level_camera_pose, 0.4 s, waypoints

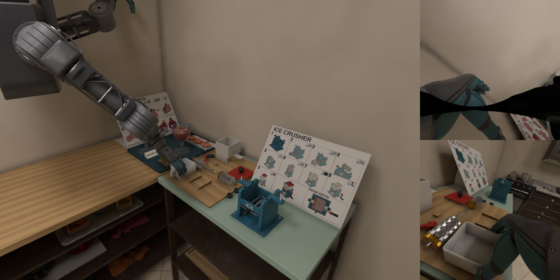R -158 636 1042, 22 95 21, 70 -1 -71, 82, tips 15 -3 124, 21 95 125, 4 95 125, -13 94 122. L -480 -83 1527, 0 100 0, -78 0 -63, 96, tips 15 12 123, 21 -106 124, 4 -106 125, -13 -107 122. Base. Camera 1551, 0 42 91, 100 0 0
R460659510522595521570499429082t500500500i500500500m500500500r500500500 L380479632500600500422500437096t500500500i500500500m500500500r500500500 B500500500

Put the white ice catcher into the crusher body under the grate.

R460659510522595521570499429063t501535499i499480500m500490500r500495500
